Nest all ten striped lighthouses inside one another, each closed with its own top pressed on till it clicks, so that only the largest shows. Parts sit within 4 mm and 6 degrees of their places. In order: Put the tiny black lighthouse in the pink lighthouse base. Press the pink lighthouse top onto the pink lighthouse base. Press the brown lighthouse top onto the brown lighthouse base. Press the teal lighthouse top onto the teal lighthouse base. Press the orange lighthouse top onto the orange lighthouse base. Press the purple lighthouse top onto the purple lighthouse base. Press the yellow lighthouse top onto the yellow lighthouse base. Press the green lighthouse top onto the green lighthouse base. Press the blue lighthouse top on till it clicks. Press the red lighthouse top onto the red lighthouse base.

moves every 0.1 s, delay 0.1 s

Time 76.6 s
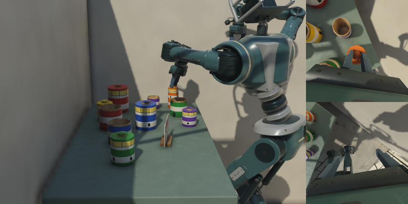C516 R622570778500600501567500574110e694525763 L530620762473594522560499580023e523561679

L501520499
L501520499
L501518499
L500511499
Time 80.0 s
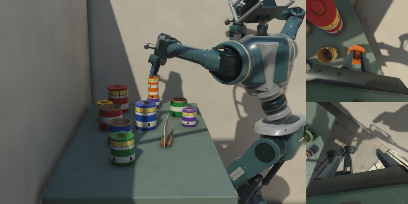C516 R621570778500600501567500574110e694525763 L502605761472594522560499580023e519556674

hold
hold
L500511500
L500522500
L500529499
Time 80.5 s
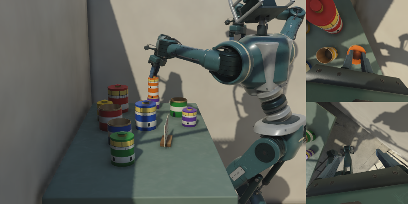C516 R621570778500600501567500574110e694525763 L502609761472594522560499580023e519558674

L500526499
L501519500
L501512500
L500505500
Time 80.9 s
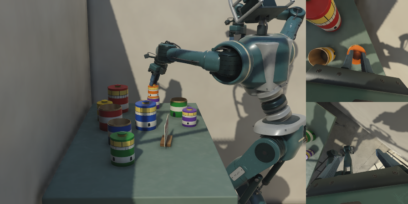C516 R621570778500600501567500574110e694525763 L502618761472594522560499580023e518562674

L500502500500501500520
L500501500
L500500500500500500500
hold
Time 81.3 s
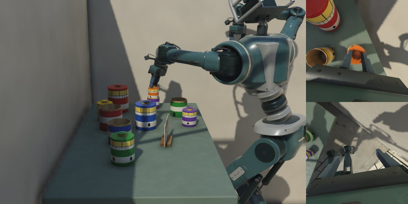C516 R621570778500600501567500574110e694525763 L502619761472594522561499579037e518563674

hold
hold
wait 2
L501492499
L502482497
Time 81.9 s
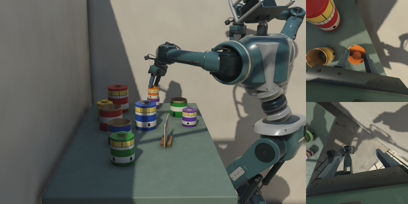C516 R621570778500600501567500574110e694525763 L502618761472594522561499579043e518562674

L507470488
L514465477500499500500
L521472465500496500500
L526484457500492500500
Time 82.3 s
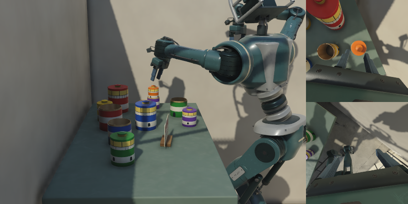C516 R621570778500600501567500574110e694525763 L508606752472593522559499581043e513554666

L528496453500489500500e486487470
L528505451499486500500e489491474
L528511451499485499500e491496478
L528514451499484499500
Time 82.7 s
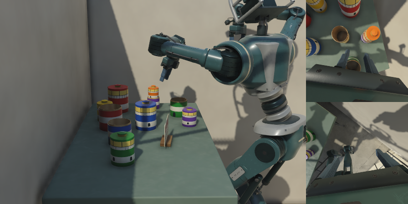C516 R621570778500600501567500574110e694525763 L519606731468593516543499590043e508550654

L529515451500484499500
L529516451499484499500
L528517451499484499500
L528517451499484499500
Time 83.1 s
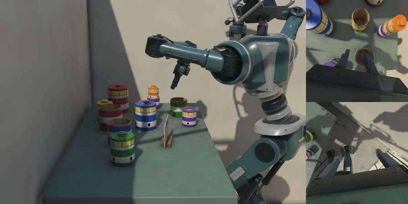C516 R621570778500600501567500574110e694525763 L531613711466594508522499598043e505552647

L528516452499485499500
L528515452499485500500
L525513457499487500500e499505499
L521512465500490499500e500505500
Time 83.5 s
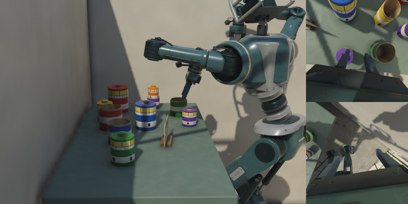C516 R621570778500600501567500574110e694525763 L542619691465594501501499600043e504554645

L513511479500494499500e500505501
L506511490
L502507497
hold
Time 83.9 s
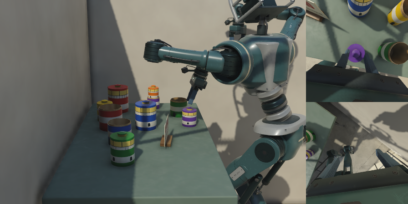C516 R621570778500600501567500574110e694525763 L546623685465594499496499600043e504556645

hold
L500512500
L500522499
L499521499
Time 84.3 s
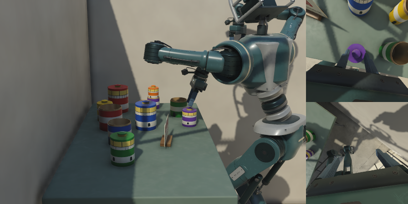C516 R621570778500600501567500574110e694525763 L546628685466594499496500600043e504559646

L499511500
L500504501
hold
hold
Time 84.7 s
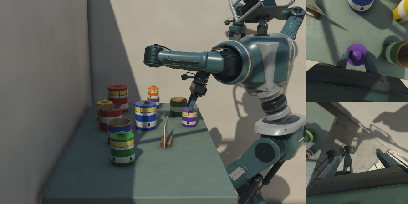C516 R621570778500600501567500574110e694525763 L545631685465594499496500600043e504561646

L500501500500500500460
L500500500500500500460
L500500500500500500461
hold
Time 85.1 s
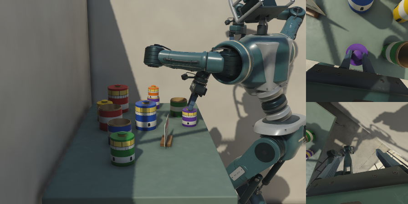C516 R621570778500600501567500574110e694525763 L545631685465594499496500600027e504561646

hold
hold
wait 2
L499493500
L497483502
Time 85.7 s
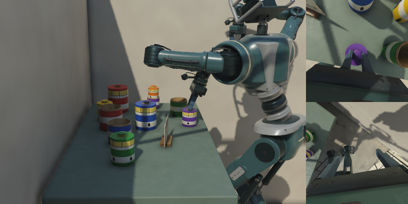C516 R621570778500600501567500574110e694525763 L545630685465594499496500600026e504560646

L490470509
L483462516
L477460523500501500500
L475462529500503500500
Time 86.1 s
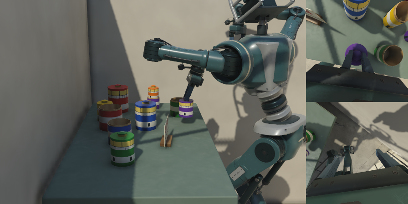C516 R621570778500600501567500574110e694525763 L539615691466594499496500600026e503552642

L474466534500507500500
L474469538500510501500
L474472540500511501500
L475475542500512501500
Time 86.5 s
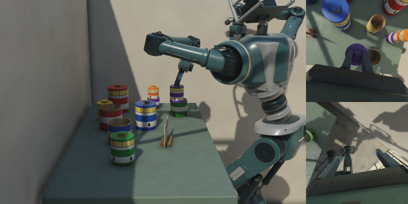C516 R621570778500600501567500574110e694525763 L528602707466594503509500600026e505547644

L475478543500512500500
L475479545501512500500e508492518
L476481546501512500500
L476483547501512501500
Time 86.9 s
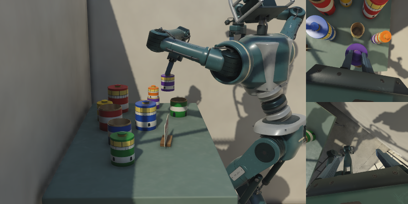C516 R621570778500600501567499574110e694525763 L518592726467594509526500597026e508544651

L476488548501512501500
L476493549500512501500
L477499549500512500500
L479505548500512500500
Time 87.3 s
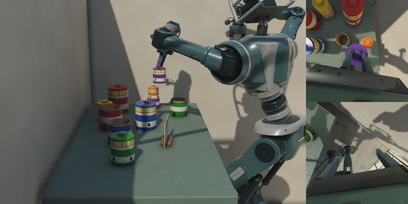C516 R621570778500600501567499574110e694525763 L508588746470594514542500591026e515545665

L482511541501511501500
L487515531501509501500
L492515519501505501500
L497513508
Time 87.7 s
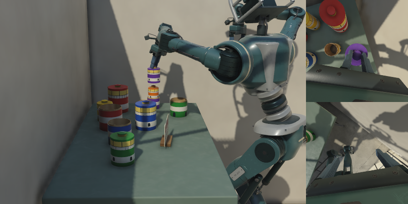C516 R621570778500600501567499574110e694525763 L502593760471594519553499585026e521550675

L499508502500501500500
hold
L501501500500500500500
L501500500
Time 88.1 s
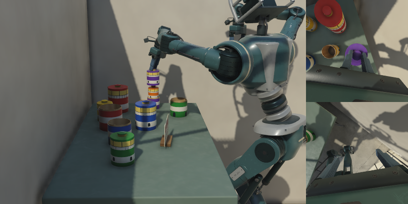C516 R621570778500600501567500574110e694525763 L502595761471594519554499584026e521551676

hold
hold
hold
L501505500
L501510500
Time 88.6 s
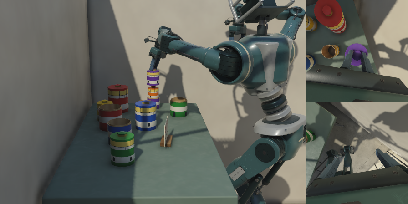C516 R621570778500600501567500574110e694525763 L502595761471594519553499585026e521551676

L500513500
L500512500
L500511500
L500510500
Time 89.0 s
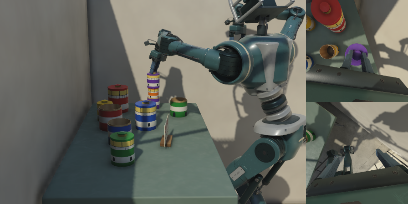C516 R621570778500600501567500574110e694525763 L502601761471594519553500585026e521554675

L500506500
hold
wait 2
L500500500
L500508500
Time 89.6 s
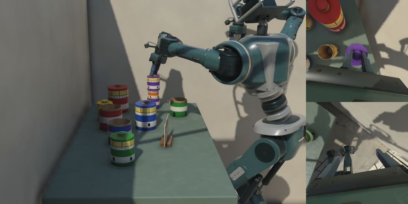C516 R621570778500600501567500574110e694525763 L502603761471594519553499585026e520554675

L500522500
L500528500
L500522500
L500516500
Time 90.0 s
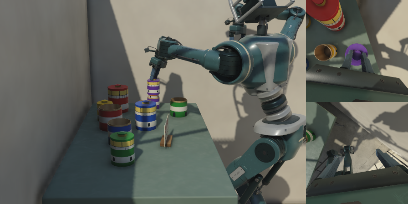C516 R621570778500600501567500574110e694525763 L502611761471594519553500585026e520559675

L500515500
L500515500
L501519500
L501522500
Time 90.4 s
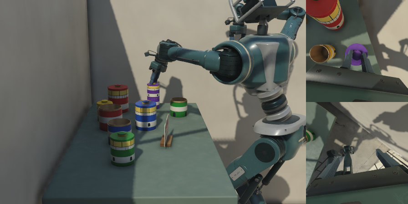C516 R622570777500600501567500574110e694525763 L502614761470593520553499585026e520560675

L501522500
L501517500
L501508500
L501500500
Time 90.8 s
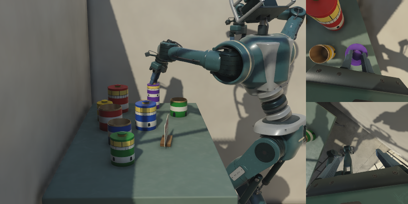C516 R622570777500600501567500574110e694525763 L502615761469593520553499585026e519560675

L501495500
L501492500
L500493500
hold
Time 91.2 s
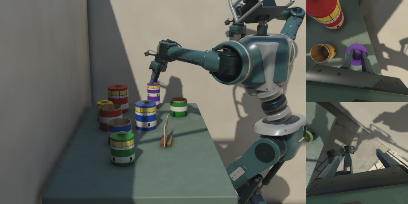C516 R621570778500600501567500574110e694525763 L503613761471594519553500585026e520559676

hold
hold
L500492500
L499483498
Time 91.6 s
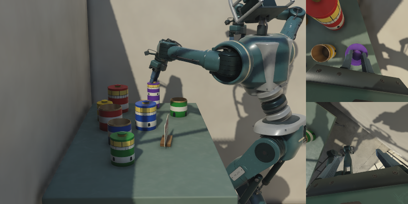C516 R621570778500600501567500574110e694525763 L502612761471594519553500585026e520559676

L497470493
L494461486
L492457478
L490460470
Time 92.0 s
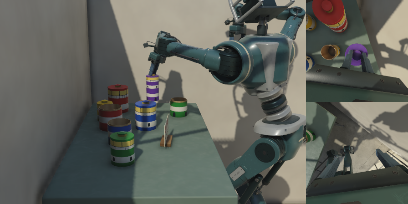C516 R621570778500600501567500574110e694525763 L500597755471594519553499585026e517551670

L490468463
L489476457
L488488454500500500500
L487498454
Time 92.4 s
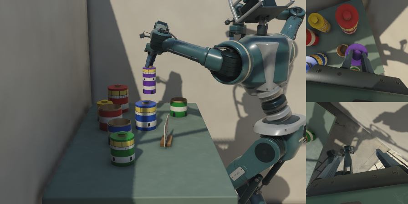C516 R621570778500600501567500574110e694525763 L495587738471594519554499584026e508546653

L488509462500500500500
L490514473
L494515484
L497511493
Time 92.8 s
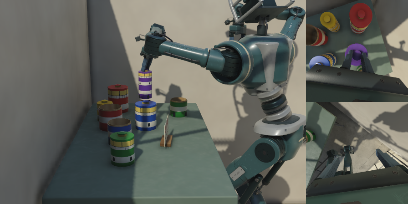C516 R621570778500600501567500574110e694525763 L491592725471594520554499584026e504549640

hold
L500501500
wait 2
L500502501
L500506501
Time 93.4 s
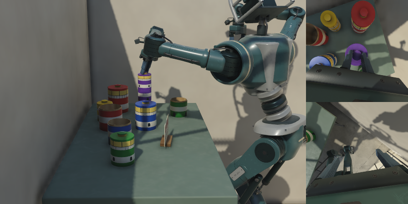C516 R621570778500600501567500574110e694525763 L491593725471594519554499584026e504550640

L500509501
L501510500
L501507500
hold
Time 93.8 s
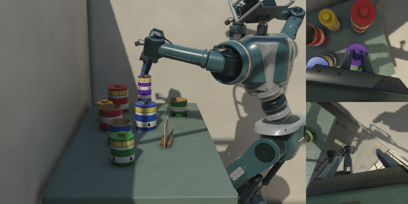C516 R621570778500600501567500574110e694525763 L491597725471594519554499584026e503551640

L500499500
hold
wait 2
L500513500
L500527500
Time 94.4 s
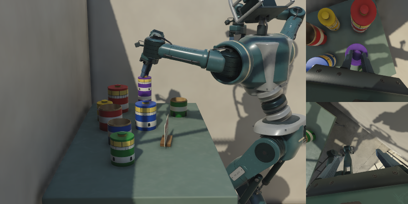C516 R621570778500600501567500574110e694525763 L491599725471594519554499584026e503552640

L500535499
L500532499
L501523499
L501512500
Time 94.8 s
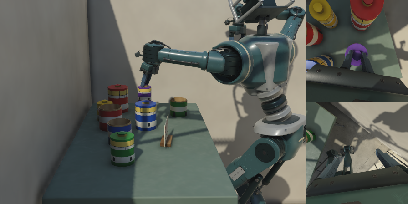C516 R621570778500600501567500574110e694525763 L491612725471594519553499585026e502558640

L500504500
L500502500500500500520
L500501500
hold
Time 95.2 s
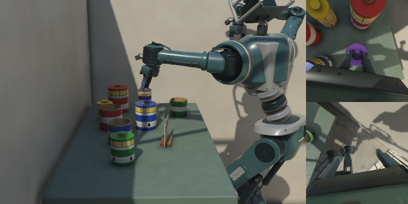C516 R621570778500600501567500574110e694525763 L491613725471594519553499585038e502559640

hold
hold
hold
L499493500
L497484499
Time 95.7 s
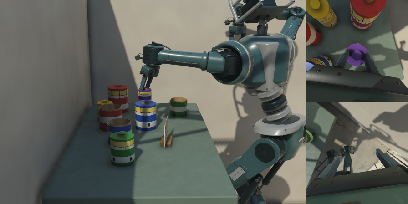C516 R621570778500600501567500574110e694525763 L491613725471594519553499584046e502558640

L488472495e501484494
L477466490500499500500e500485490
L465472486500498500500e500489488
L456485484500498500500e499497489
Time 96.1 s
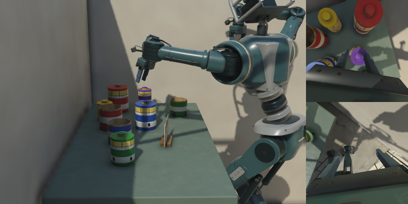C516 R621570778500600501567500574110e694525763 L482601722470594519553499585046e502553637

L452500483500497500500
L451510484500497500500
L452518485500497500500
L453521485500497500500
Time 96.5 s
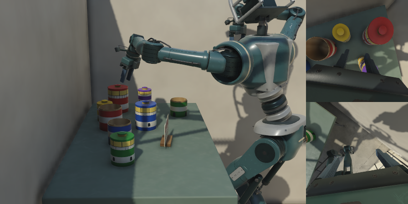C516 R621570778500600501567500574110e694525763 L461603715470594518549499587046e502556634

L456524485500497500500
L458525486
L465523488500499501500
L474521491
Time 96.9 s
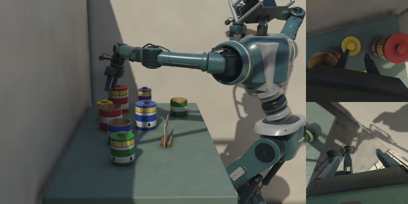C516 R621570778500600501567500574110e694526763 L444613709470594517546499589046e502562637

L485517495
L494512498
L499506500
hold
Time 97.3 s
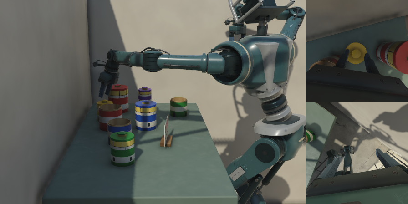C516 R621570778500600501567500574110e694526763 L440619708470594517546499589046e502565639

hold
L500511500
L500521500
L501520500
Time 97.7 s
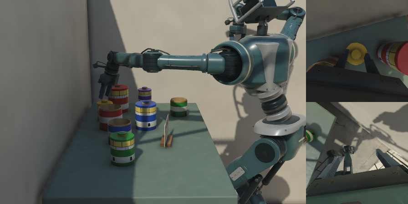C516 R621570778500600501567500574110e694526763 L440623708469594517546499589046e502567639

L500511500
hold
L500502500
hold
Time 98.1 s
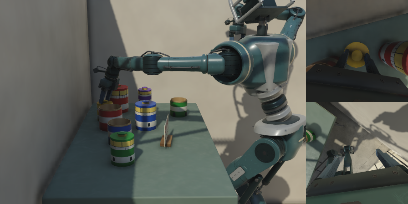C516 R621570778500600501567500574110e694525763 L440626708469594517546499589046e502568639

L501500500500500499460
L500500500500500499460
L500500500500500500460
L500500500500500500464
hold
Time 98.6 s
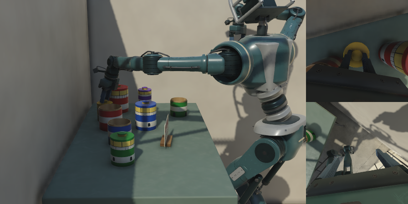C516 R621570778500600501567500574110e694525763 L440626708470594517546499589030e502568639

hold
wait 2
L500493500
L501483500
L506468502
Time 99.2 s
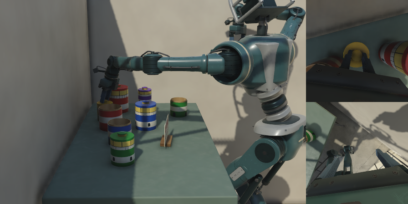C516 R621570778500600501567500574110e694525763 L440624708470594517546499589030e502567639

L513458504
L521454507
L528456509
L532458511
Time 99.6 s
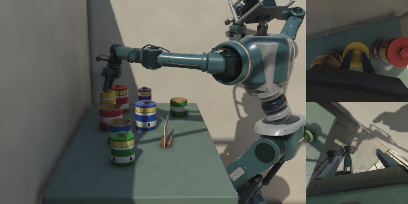C516 R621570778500600501567500574110e694525763 L447607710470594517546499589030e502558636

L533459512
L534460514500500500500
L535462515e505478505
L538466516
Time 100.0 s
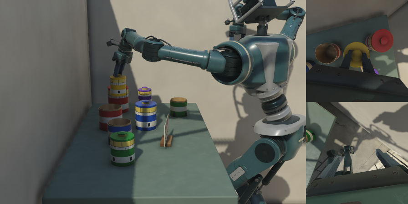C516 R621570778500600501567500574110e694525763 L461590715470594517546499589030e503549636

L541472517
L544483517500500500500
L546494516
L541505513
